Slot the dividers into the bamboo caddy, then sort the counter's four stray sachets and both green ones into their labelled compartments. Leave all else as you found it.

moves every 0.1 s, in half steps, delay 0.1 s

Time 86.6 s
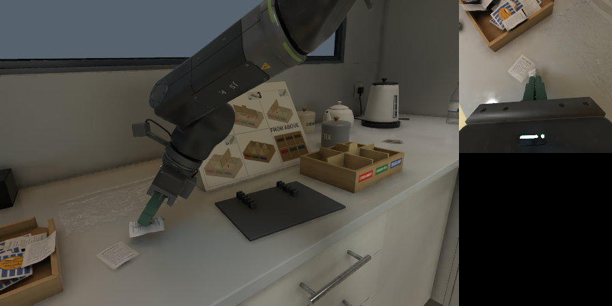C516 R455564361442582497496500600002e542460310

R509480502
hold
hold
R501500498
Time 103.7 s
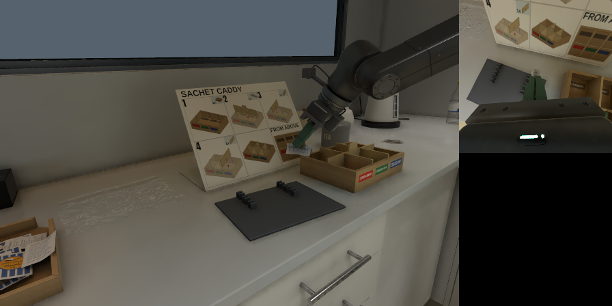C516 R542545414454581537564500577002e642454360

B489475500
B492482500
B495489500
hold
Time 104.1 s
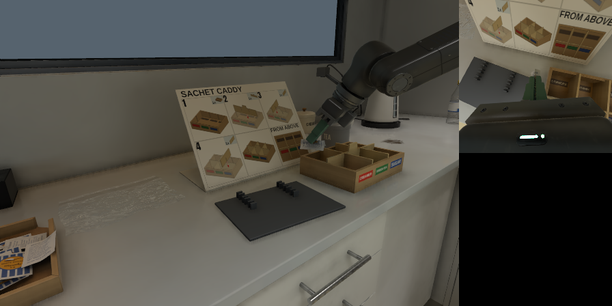C516 R552545421454581537564500577002e652454368

hold
hold
hold
hold
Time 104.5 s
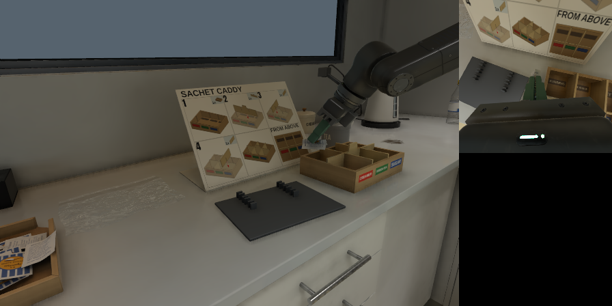C516 R553546422455581537564500577002e653454368

hold
R524488505500502500500
R549478511500504503500
R573472516500506503500
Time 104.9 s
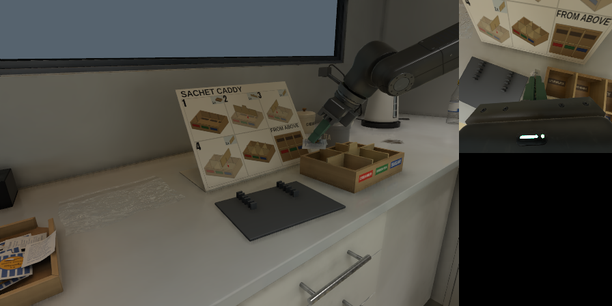C516 R554545422455581538564500577002e655454368

R585472520500508503500
R591474522500510503500
R594480524500510500500
R595490526500512500500
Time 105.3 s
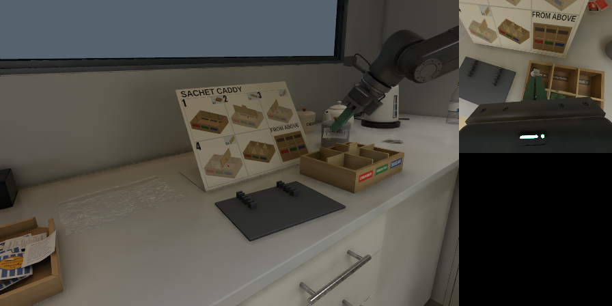C516 R572539427455580540568502573002e670451365

R595502526498516499500
R595516526498518496500
R591528528498518496500
R587540530498522493500
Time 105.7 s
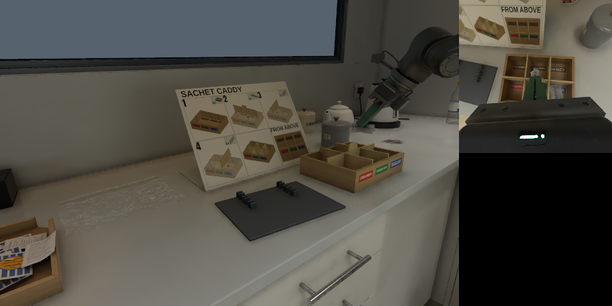C516 R590539432459580543575502567002e683451360

R580552527496524492500
R548568516496516495500
R515578506
R502572501
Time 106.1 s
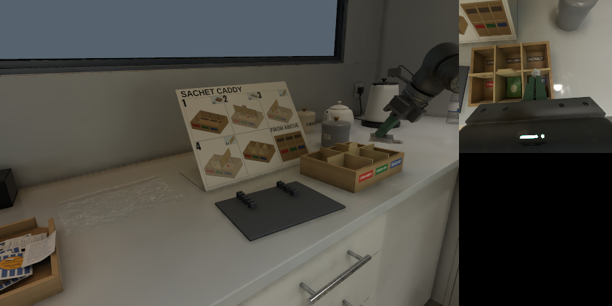C516 R608551438469583547584501554002e683451360

R500556500
R500544500
R501540498
R500524497
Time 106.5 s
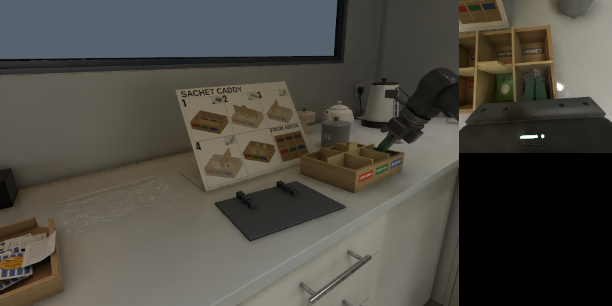C516 R608564438470583547584500554002e673451366

hold
hold
hold
hold
